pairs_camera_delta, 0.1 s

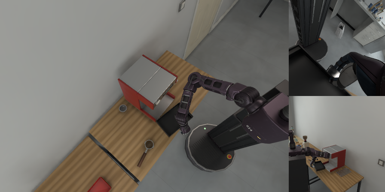R 290 239 1200, -13 22 97, 65 75 -8, 25, tips 13 20 104, 18 57 105, 4 57 105, -10 56 102, -23 53 92. Base. Camera 2134, -6 -43 -90

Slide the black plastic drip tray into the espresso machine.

position x=-1 y=+0 z=-1 rotation rx=+0.3 ry=-0.2 rz=+0.0 grip=-15 thumb thumb_x=+1 thumb_y=+27 thumb_z=-10 index index_x=-1 index_y=-15 index_z=-4 middle middle_x=+0 middle_y=-7 middle_z=-3 ring ring_x=+0 ring_y=-3 ring_z=-1 | base forward=-35 left=-18 turn_left=+1.9
